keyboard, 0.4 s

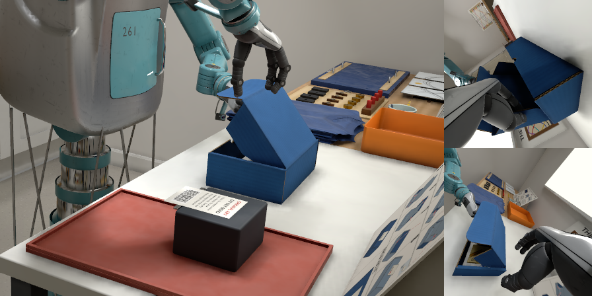R 84 248 1096, 1 99 11, 81 -7 58, 60, tips 15 9 125, 21 84 126, 4 85 125. L 151 364 1344, 94 15 -31, 29 11 95, 0, tips 13 -38 123, 18 -50 124, 4 -50 124. Base. Camera 1281, 3 32 95, 100 -9 0

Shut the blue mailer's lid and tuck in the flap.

R> d6 r6 w55 k5 e24 j9
